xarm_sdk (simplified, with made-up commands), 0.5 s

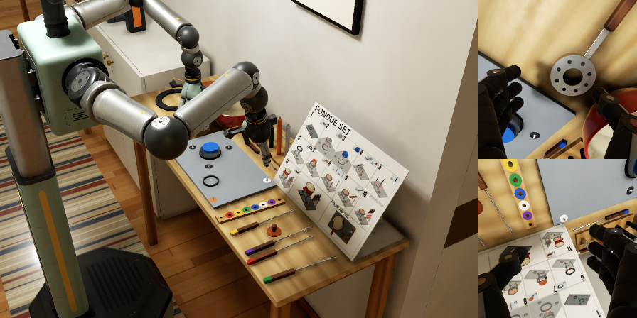R 483 -425 201, 25 24 -94, 13 95 27, 79, tips 0 -49 145, 23 47 147, 0 47 147, -23 47 146. L 483 37 73, -3 -3 -100, 84 54 -4, 90, tips 0 54 145, 23 -53 147, 0 -53 147, -23 -53 146. Base. Camera -223 -1559 1135, 39 71 -59, 87 -49 -1
right.set_servo_cartesian([483.3, -424.8, 200.9, 163.7, 11.8, 168.9])
right.set_gripper_position(531)
right.move_thumb(0.0, -49.1, 144.7)
right.move_index(23.0, 46.9, 146.6)
right.move_middle(0.0, 47.4, 146.6)
right.move_ring(-23.0, 46.6, 146.3)
left.set_servo_cartesian([482.8, 36.7, 72.9, -177.8, 0.4, 122.4])
left.set_gripper_position(605)
left.move_thumb(0.0, 54.2, 145.3)
left.move_index(23.0, -52.6, 146.7)
left.move_middle(0.0, -53.2, 146.8)
left.move_ring(-23.0, -52.6, 146.5)
base.move(0.0, 0.0, 0.0)

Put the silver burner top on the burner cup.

right.set_servo_cartesian([483.5, -424.8, 201.0, 163.8, 11.8, 168.9])
right.set_gripper_position(529)
right.move_thumb(0.0, -49.0, 144.8)
right.move_index(23.0, 46.9, 146.7)
right.move_ring(-23.0, 47.0, 146.3)
left.set_servo_cartesian([504.1, 51.1, 52.8, -177.7, 0.0, 131.3])
left.set_gripper_position(606)
left.move_thumb(0.0, 55.1, 145.2)
left.move_index(23.0, -52.9, 146.6)
left.move_middle(0.0, -52.8, 146.8)
left.move_ring(-23.0, -52.5, 146.4)
base.move(-0.1, 0.1, 0.0)
